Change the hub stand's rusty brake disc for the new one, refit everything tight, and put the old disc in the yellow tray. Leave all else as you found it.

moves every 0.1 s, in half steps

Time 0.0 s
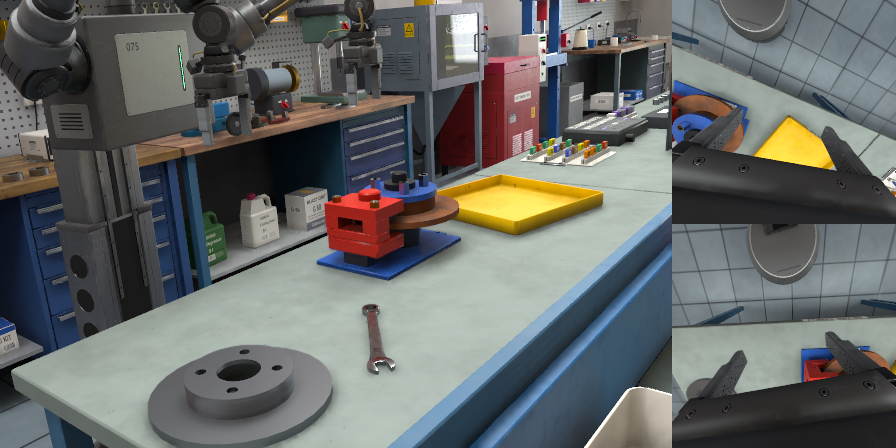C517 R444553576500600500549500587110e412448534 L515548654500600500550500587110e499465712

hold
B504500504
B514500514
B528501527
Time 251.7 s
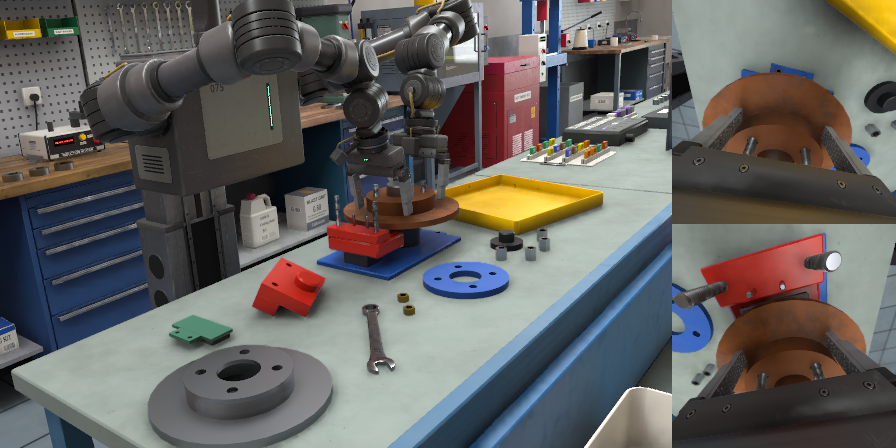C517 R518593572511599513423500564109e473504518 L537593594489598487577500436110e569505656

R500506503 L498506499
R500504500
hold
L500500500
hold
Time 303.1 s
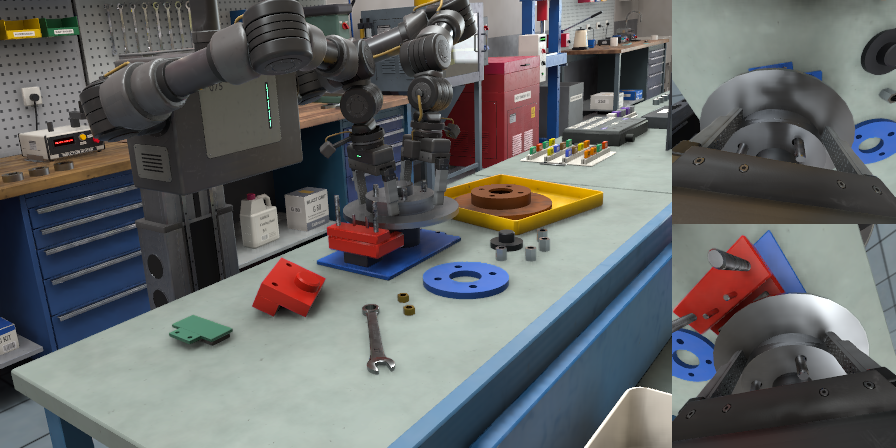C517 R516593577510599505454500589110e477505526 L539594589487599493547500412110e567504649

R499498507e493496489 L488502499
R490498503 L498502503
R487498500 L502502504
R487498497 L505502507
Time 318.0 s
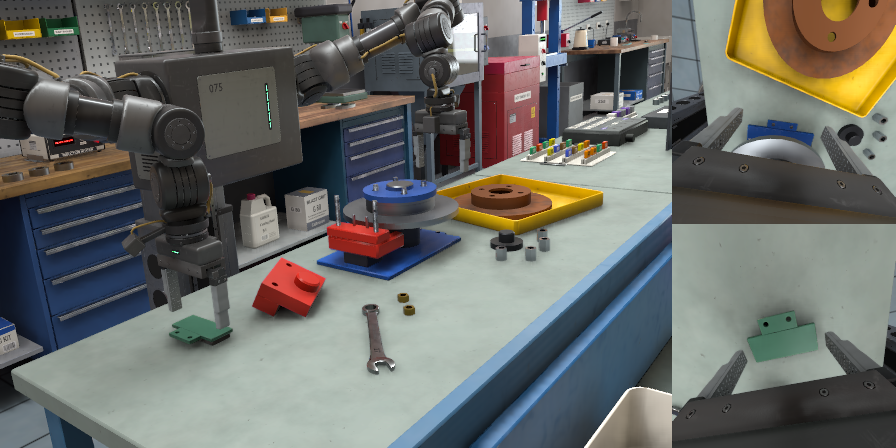C517 R439609490500600500424500565109e387517470 L555584618500600500572500431110e565497676

hold
R500514500500498500500
R501526498
R501532498
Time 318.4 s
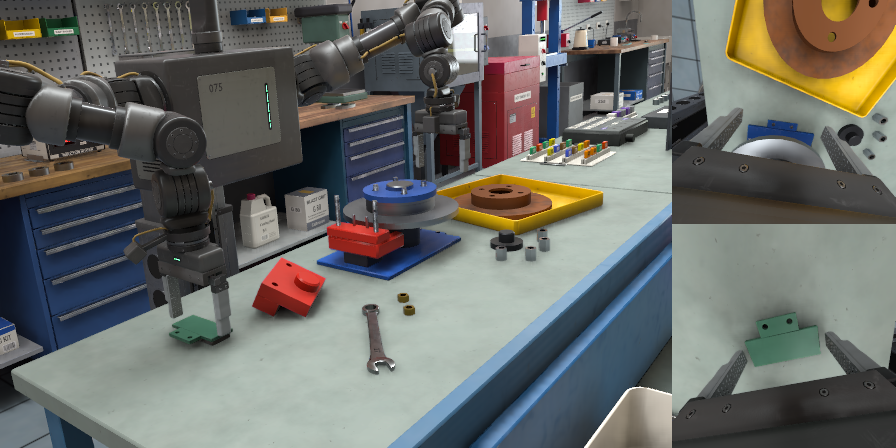C517 R439613490500600500424500565109e387519470 L555584618500600500572500431110e565497676

R501530498
R500518500
R499506502
hold
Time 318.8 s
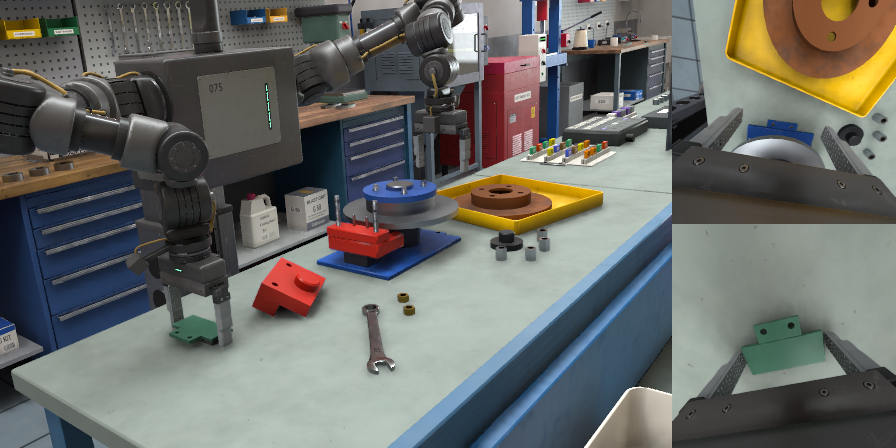C517 R439616490500600500424500565109e388522469 L555584618500600500572500431110e565497676

R500500500500500500481
hold
hold
hold
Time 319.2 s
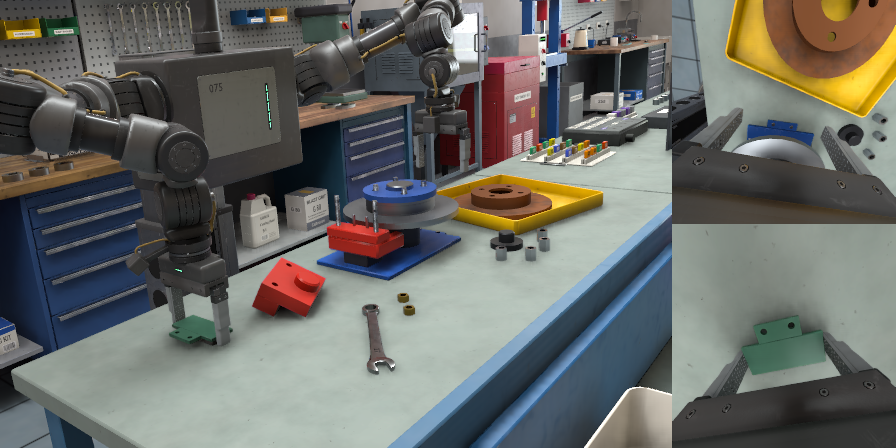C517 R439616490500600500424500565099e388522469 L555584618500600500572500431110e565497676

hold
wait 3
R500482500
R502462501e495472503
R508434509e499454507
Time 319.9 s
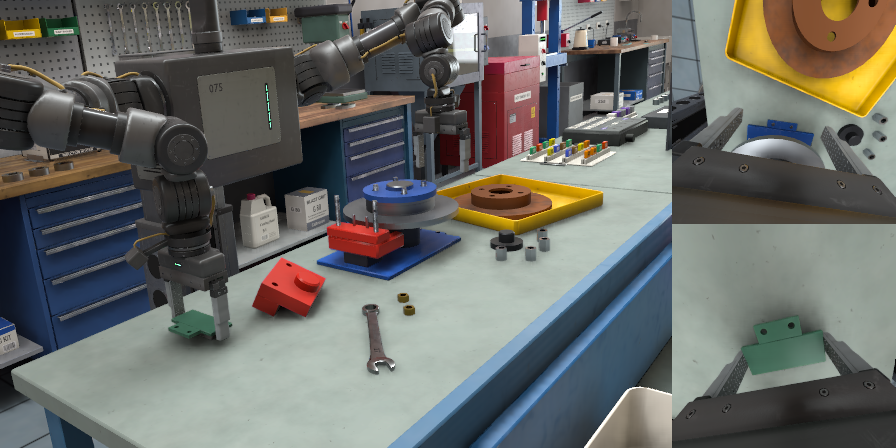C517 R439613490500600501424500565099e388519470 L555584618500600500572500431110e565497676

R516412518e511446511
R528412529e526442513
R540424539e548432517
R557444554e574428522
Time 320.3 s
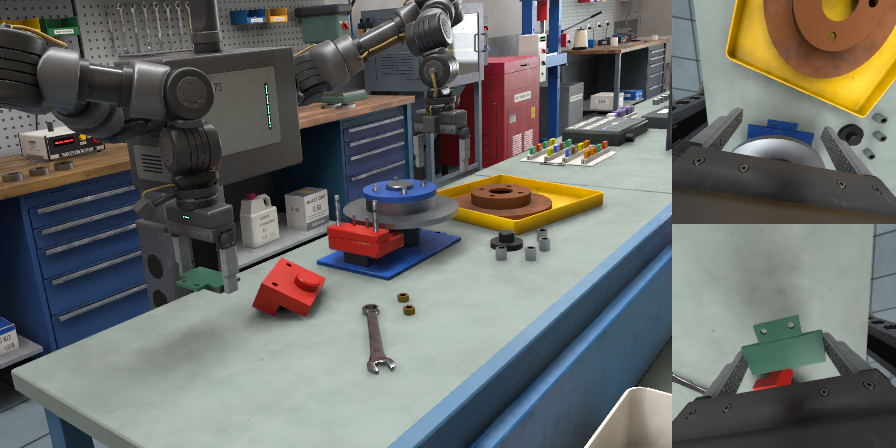C517 R445595496500600500424500565099e393506472 L555584618500600500572500431110e565497676

R566460565e590442525
R573466572e599452529
R576468575
R575468574
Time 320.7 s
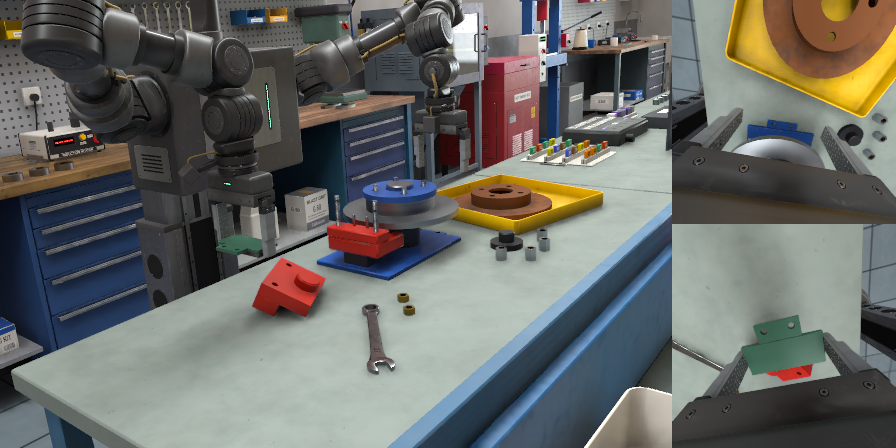C517 R460588511500600500424500565099e413495478 L555584618500600500572500431110e565497676

R575468574
R576468575
R576468575e585470557
R575468574e580472560
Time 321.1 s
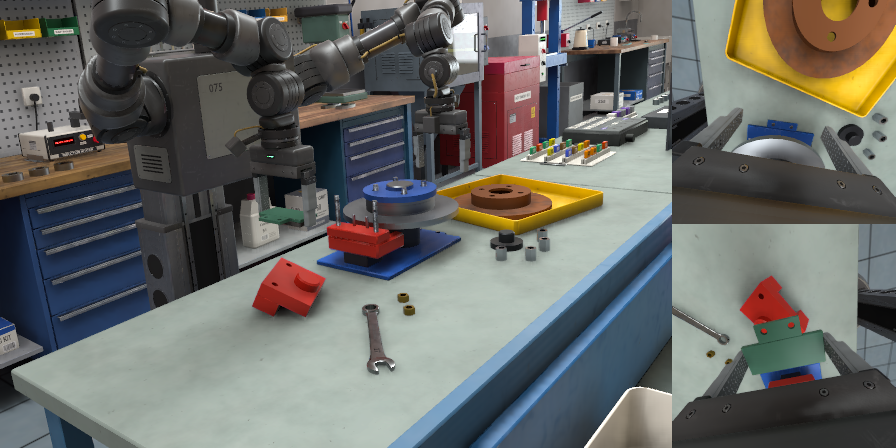C517 R476581527500600500424499565099e433489489 L555585618500600500572500431110e565497676

R573470572e576478562
R573476575e574482565
R573482575
R576488575
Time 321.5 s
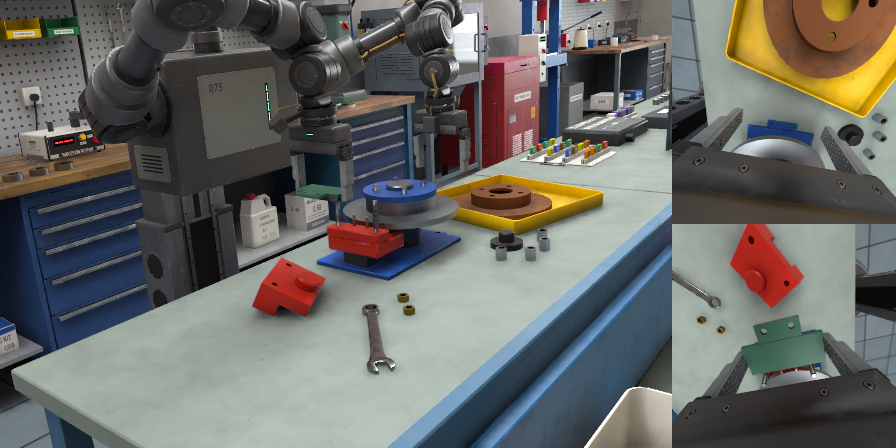C517 R492576543500600500424499564099e450485504 L555584618500600500572500431110e565497676

R576496575498498499500
R571500571
R562506561e552508566
R542522543501500498500e540516544
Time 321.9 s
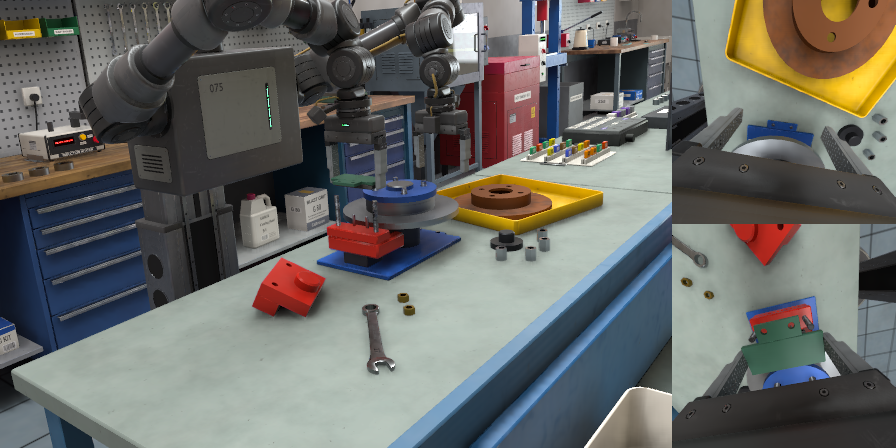C517 R507576559500600500423500564099e464486519 L555585618500600500572500431110e565497676

R524538524e531526522 L498498499
R510542510e522530507
R502538501e513524500
R498526499
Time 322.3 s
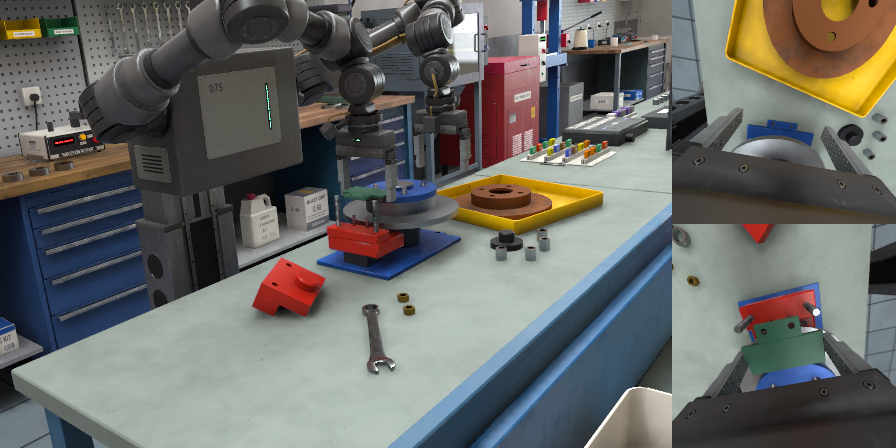C517 R511585562500600500423500564099e469492522 L555585618500600500572500431110e565497676

R500516500
R500510500
R498506499
R498504499
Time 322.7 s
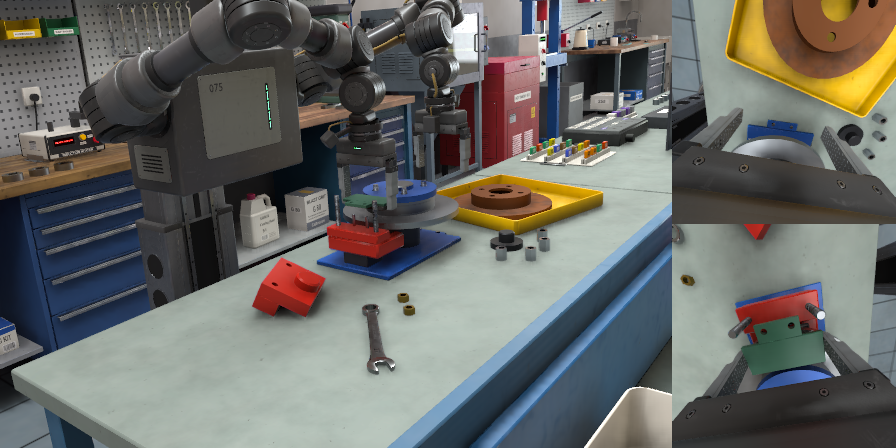C517 R511588562500600500423500564099e470494522 L555584618500600500572500431110e565497676

hold
hold
hold
hold
R502504504
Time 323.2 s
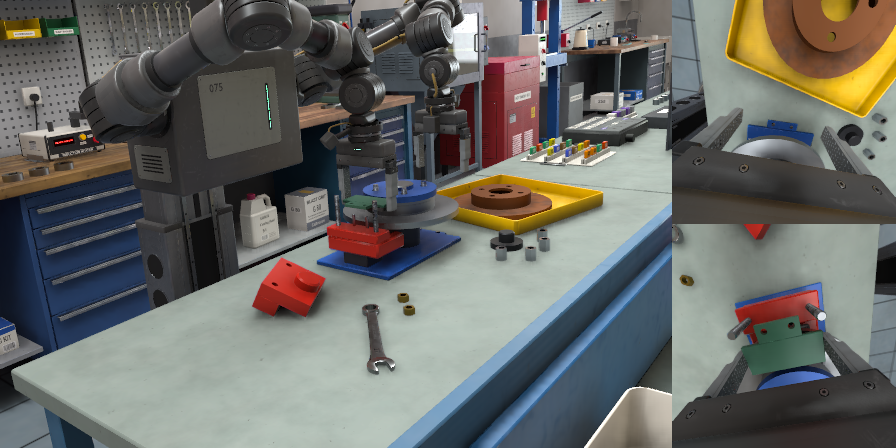C517 R511588562500600500423500564099e470494522 L555584618500600500572500431110e565497676

R503512505502500501500
R503514505
R500514503
R499514502
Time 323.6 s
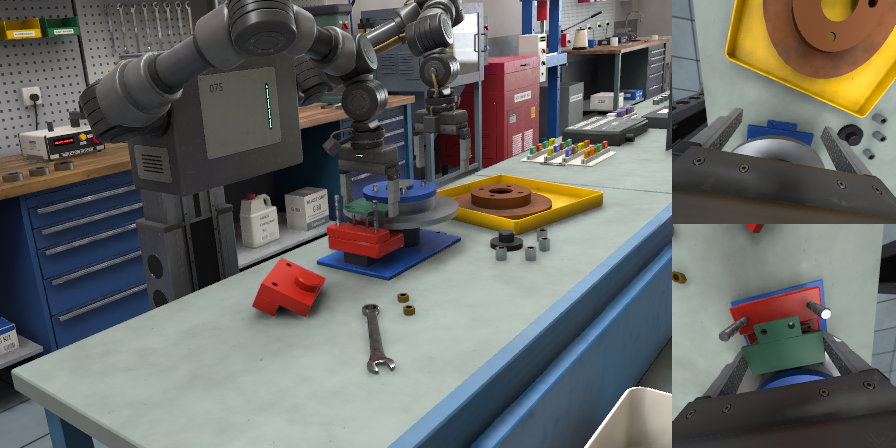C517 R511592563499600501423499564099e472497522 L555584618500600500572500431110e565497676

R499512502
R499512502
R499510502
R500506500
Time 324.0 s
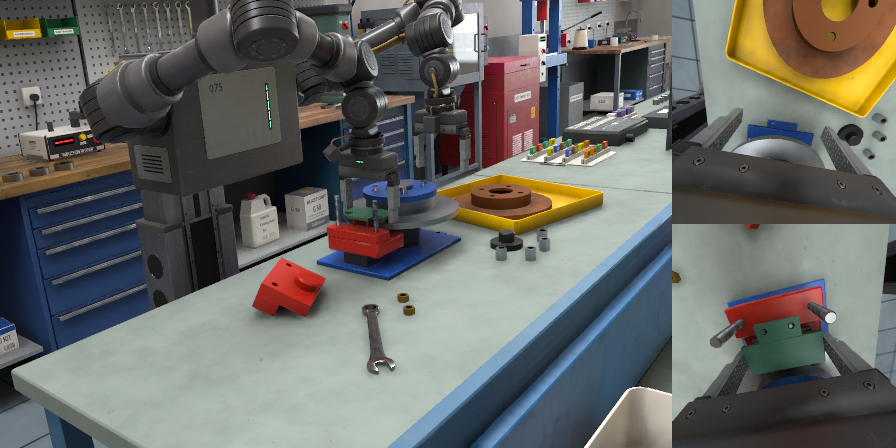C517 R511594563500600501423499564099e472499522 L555584618500600500572500431110e565497676

hold
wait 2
R500502500502500501510
hold
hold
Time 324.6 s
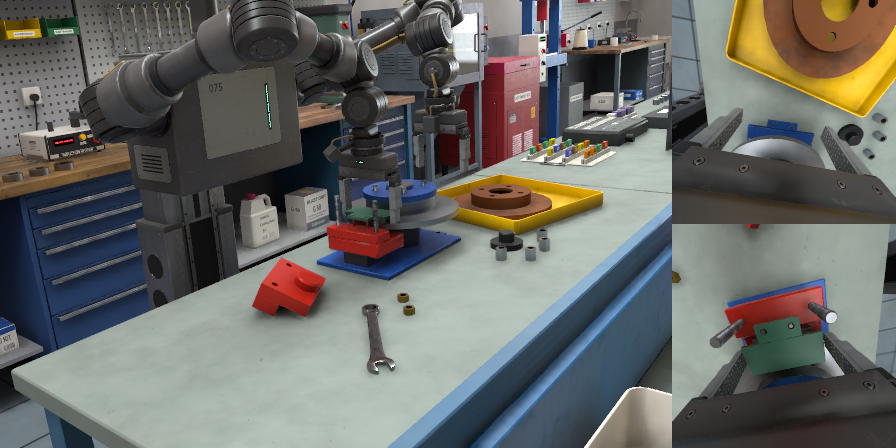C517 R511594563500600501423499564109e473499522 L555584618500600500572500431110e565497676

hold
hold
hold
R498486499
R498468499
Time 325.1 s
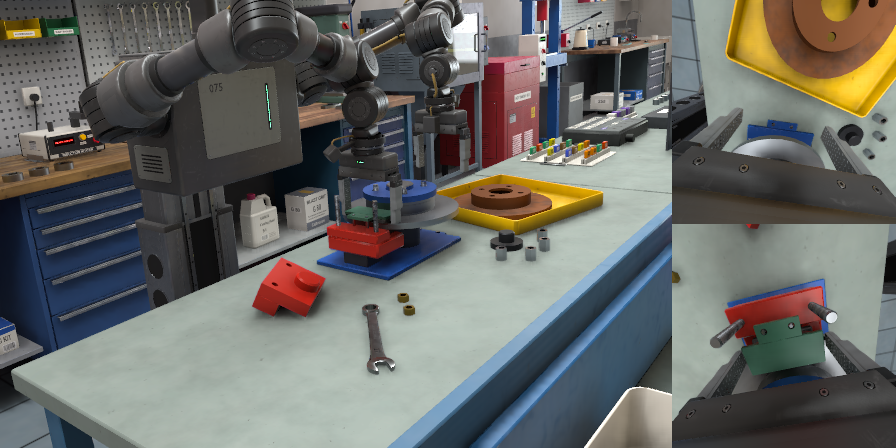C517 R511594563499600501423499564109e472499522 L555584618500600500572500431110e565497676

R495444493500498503500
R491428485499496504460
R483432469502492507460
R474448452504488511460e465460480
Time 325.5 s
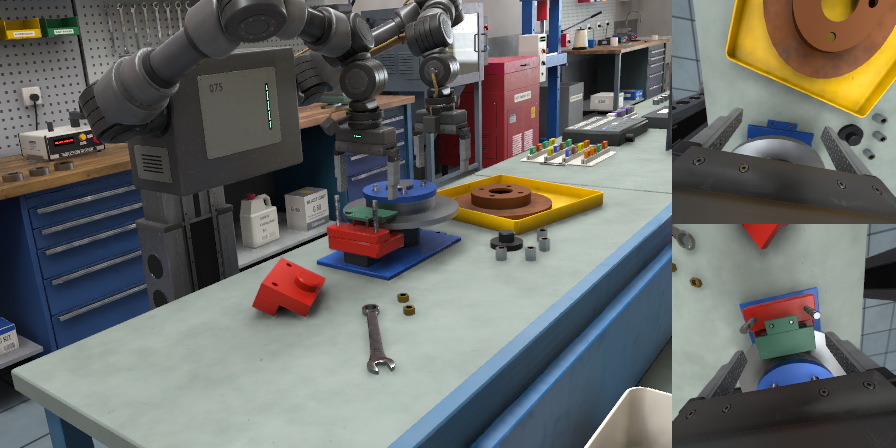C517 R509580560496600501421496561109e467490521 L555584618500600500572500431110e565497676

R466470430503482515500
R458486417505478519466
R452496412507478521500
R450500408507478521500
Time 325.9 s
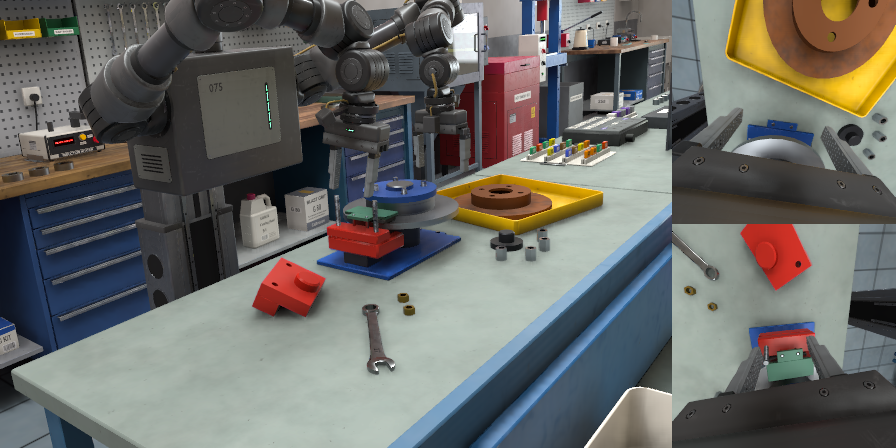C517 R501576543483598504414483548061e460486513 L555584618500600500572500431110e565497676

R452512412510476520500
R457524418510476520500e494508485
R461546426510476520500e508520493
R465562434510478520500
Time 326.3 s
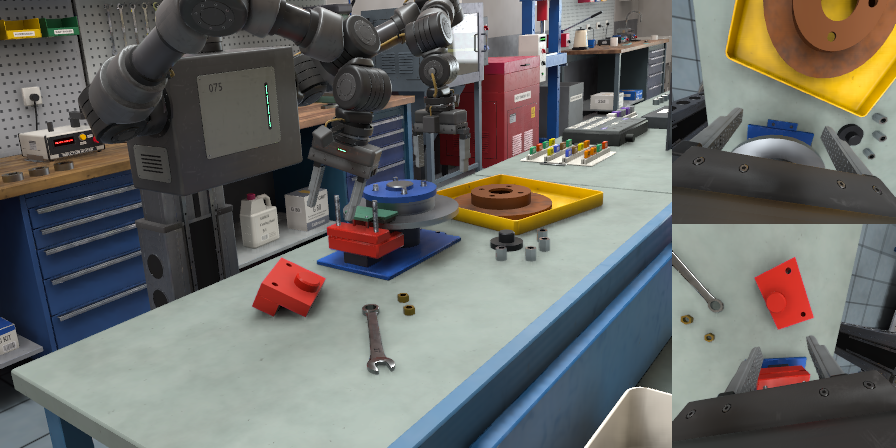C517 R492581525467594507411467531061e458488509 L555584618500600500572500431110e565497676

R469572448511480519500
R474572462509482515500
R480558480505490509500
R487538495502496504500
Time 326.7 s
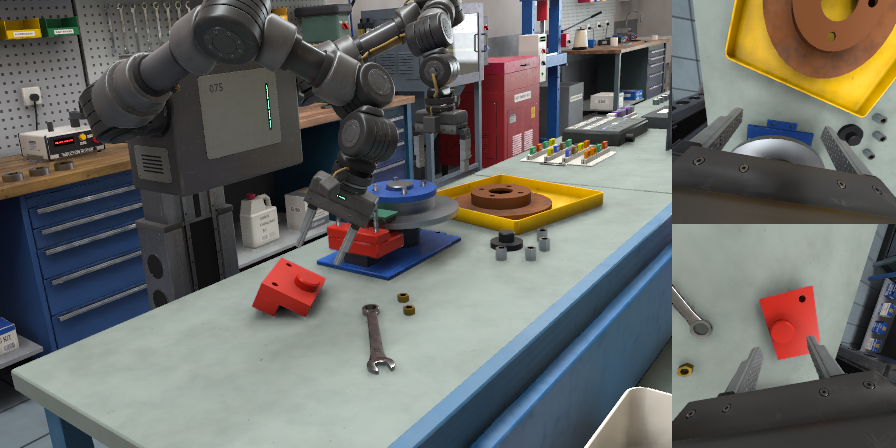C517 R486596516456589509412455517061e463499507 L555584618500600500572500431110e565497676

R489520501
R493510502
R497506500
hold
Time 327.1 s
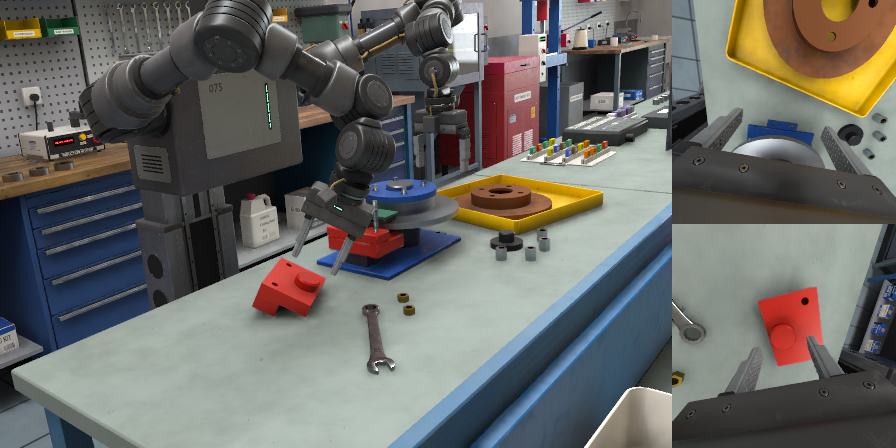C517 R484599516456589508412455517061e463501506 L555584618500600500572500431110e565497676

R500502500
hold
hold
hold
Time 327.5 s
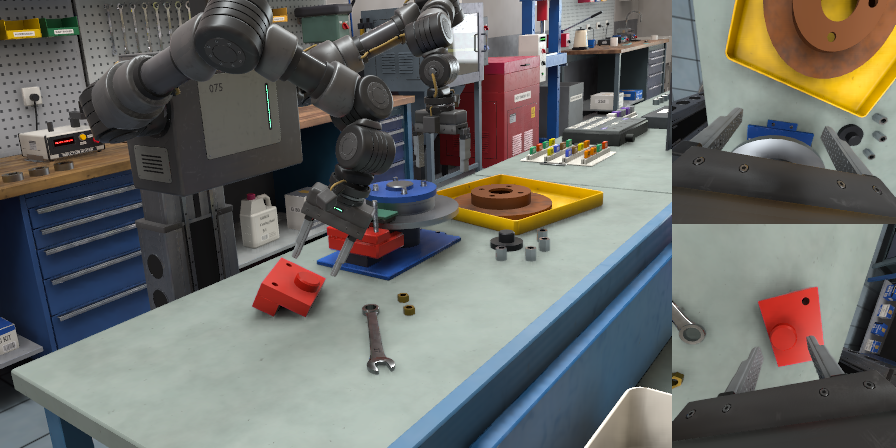C517 R484600516456589508412455517061e463501506 L555584618500600500572500431110e565497676

R494508501
R489520501
R484530500
R483532502
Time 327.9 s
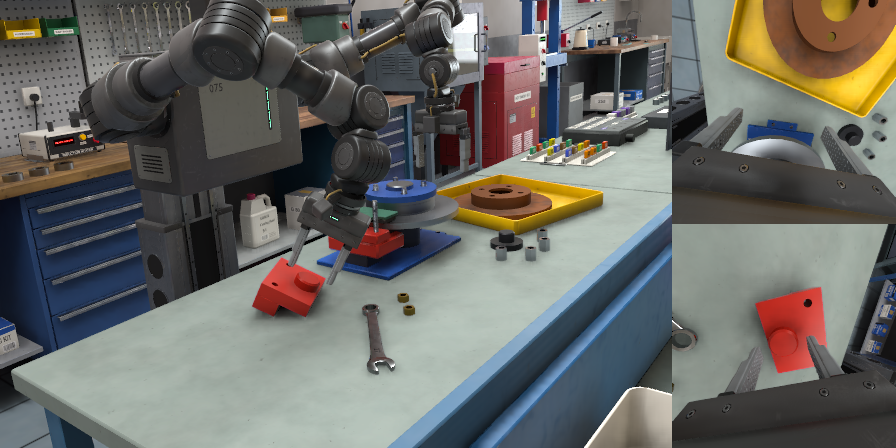C517 R482604517456589508412455517061e462504504 L555584618500600500572500431110e565497676

R486530502e495528481
R489522501e494524482
R493512502e496516489
hold
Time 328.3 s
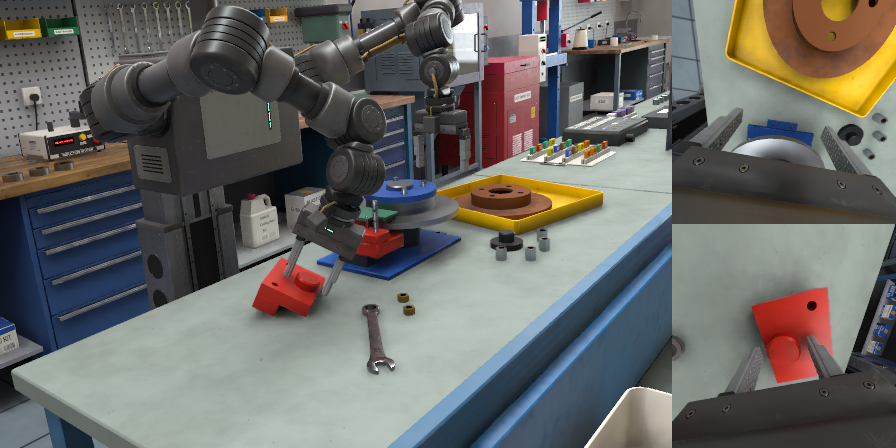C517 R480608517456589508412455517061e461508501 L555584618500600500572500431110e565497676

R500500500
R500500500500500500473
hold
hold
hold
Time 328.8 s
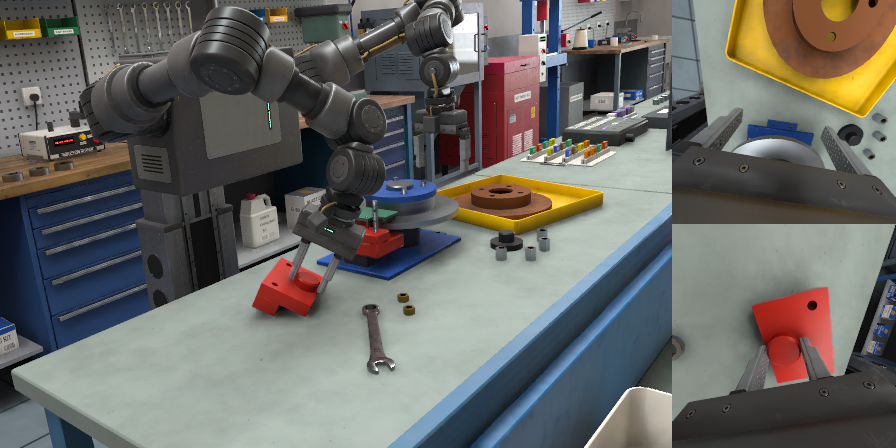C517 R480608517456589508412455517043e461509501 L555584618500600500572500431110e565497676

hold
hold
R506486499
R512468497
R512434497
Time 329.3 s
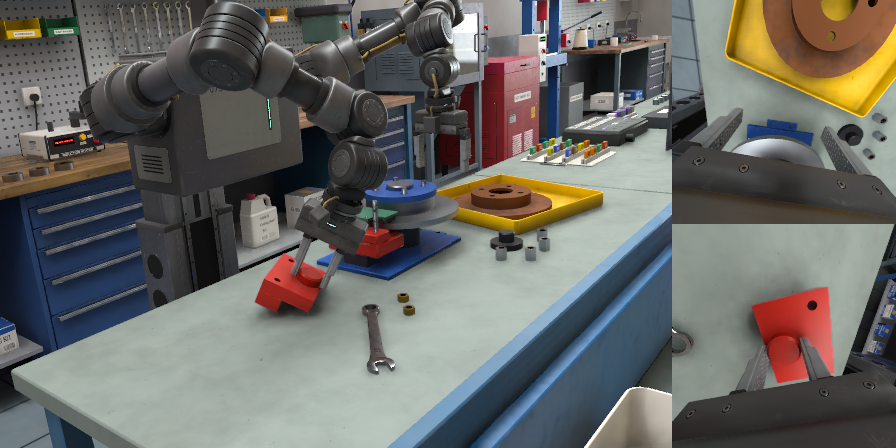C517 R482605516456590508412456517043e461507501 L555584618500600500572500431110e565497676

R513404500500498500500
R509396507504488495500
R509404512507478491500
R509412515510474487500e469430517
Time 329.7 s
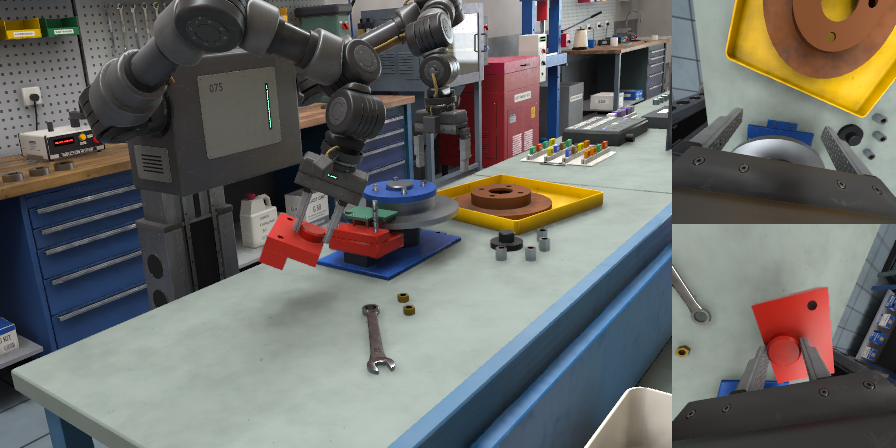C517 R484584518461592507408461505043e456493504 L555584618500600500572500431110e565497676

R510416516511472486500e468432518
R514422521510470487500e473442522
R517426526508470486500e479448524
R522434540505470487500e485454529
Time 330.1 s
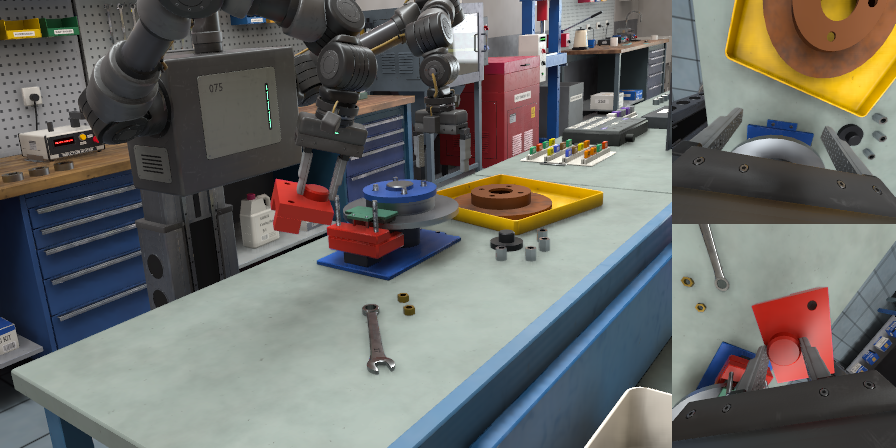C517 R488569523471596506406473482043e449480508 L555584618500600500572500431110e565497676

R527442549505470487500e493460532
R532454556505468487500e500470536
R536464561505468487500e506476535
R537476567505468487500e514482537
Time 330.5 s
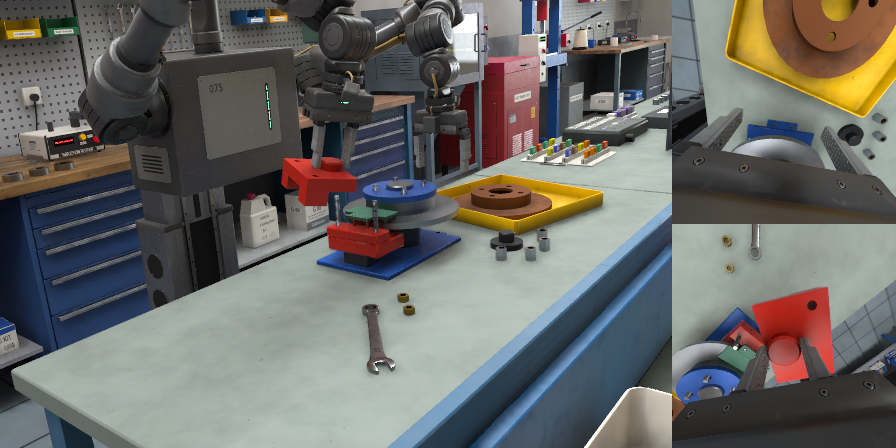C517 R495561535481598504410485458043e449473514 L555584618500600500572500431110e565497676

R540484569503468487500e520488536
R540490569501468486500e525492540
R541492570501468486500e525492543
R539492571500470487500e524492547
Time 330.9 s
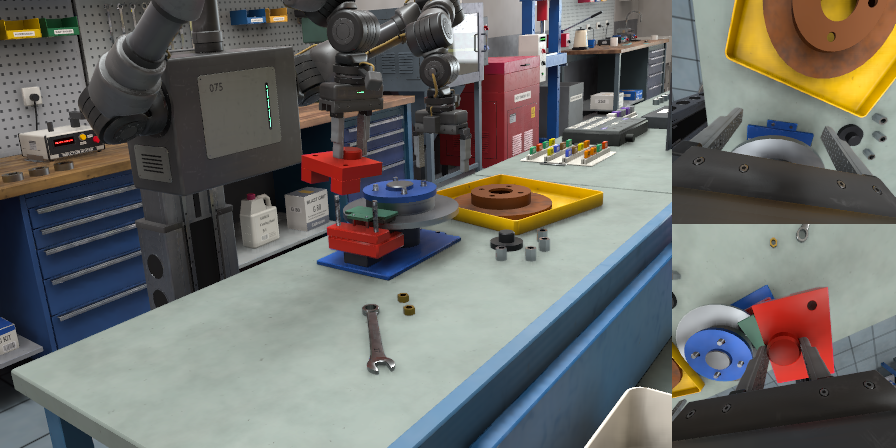C517 R504560550492600502422495437043e453472521 L555584618500600500572500431110e565497676

R537490570500470487500e523494548
R533494561499472489500e521496544
R526498548499478492500e520498536
R515508527498488496500e516502522
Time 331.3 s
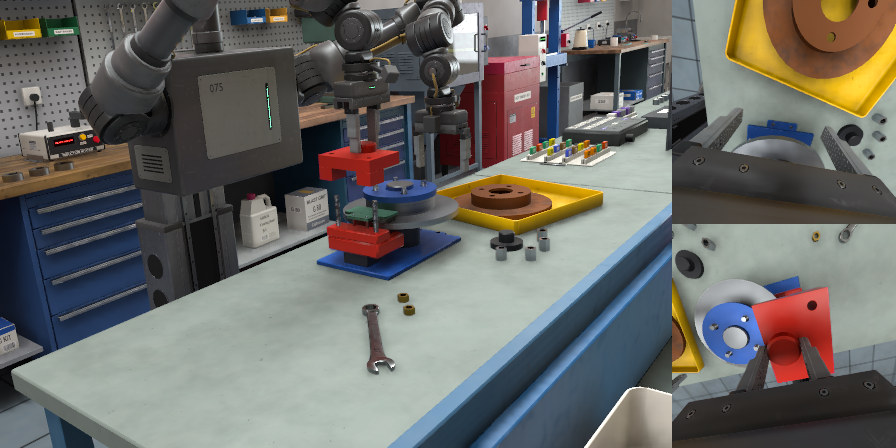C517 R511560563500600501435500424043e458471530 L555584618500600500572500431110e565497676

R506514512498494499500e513508510
R500514503e509508502
R498510499e504504501
R496506499e503502502
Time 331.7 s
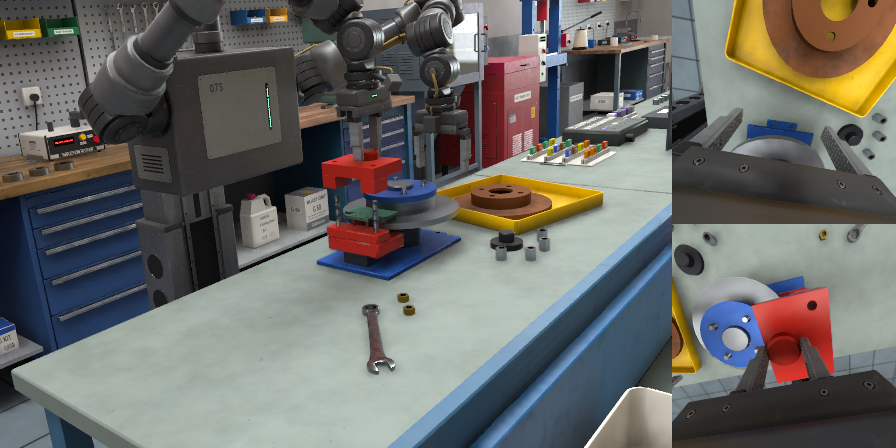C517 R511564563500600501436501423043e460473530 L555584618500600500572500431110e565497676

R497502500e503502502
R499498502e502500504
R498498499e500498503
R498496499e499496504
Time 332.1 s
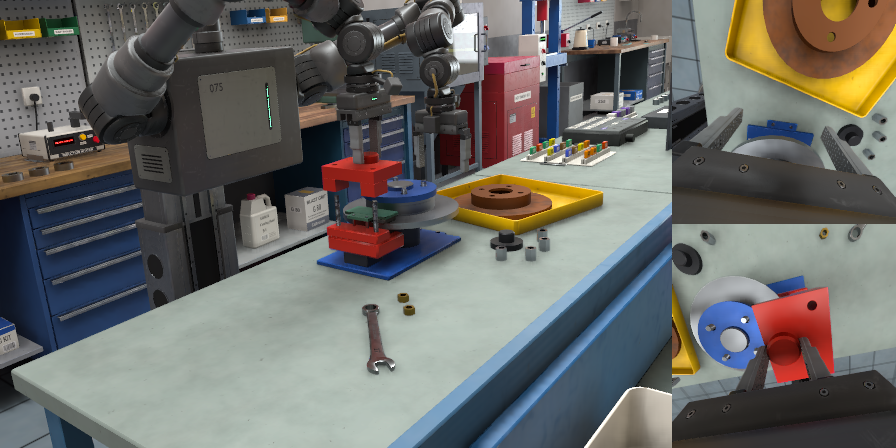C517 R511565563500600500436500423043e460474530 L555584618500600500572500431110e565497676

Re499496504
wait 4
R497494500
R496492502
R496492502
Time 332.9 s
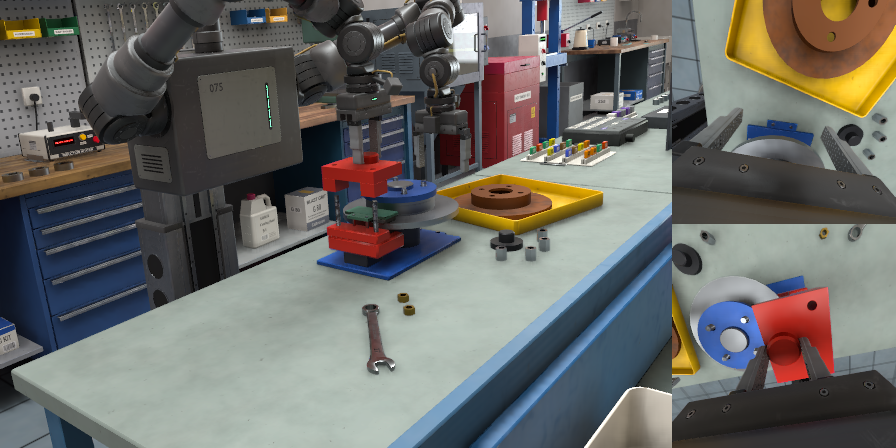C517 R511565563500600501436500423043e460474530 L555584618500600500572500431110e565497676

hold
hold
R498500499496500502500
R500508500
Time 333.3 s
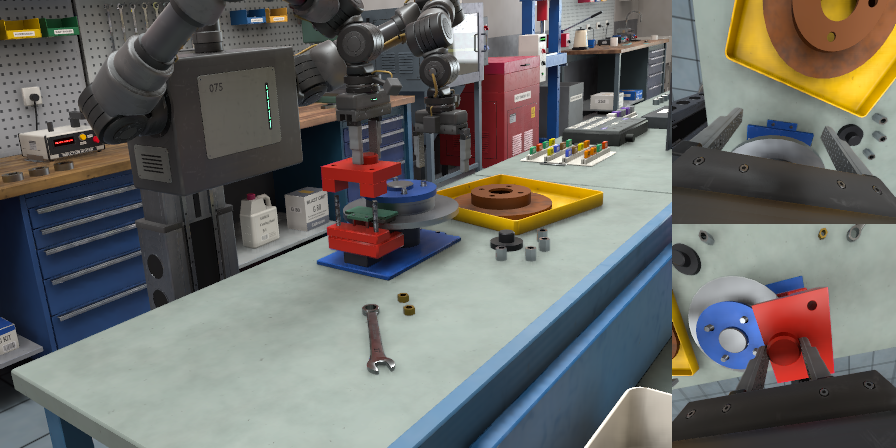C517 R511566563500600499436499423043e461474530 L555584618500600500572500431110e565497676

R499510502
R499510502
R498508499
R497508500
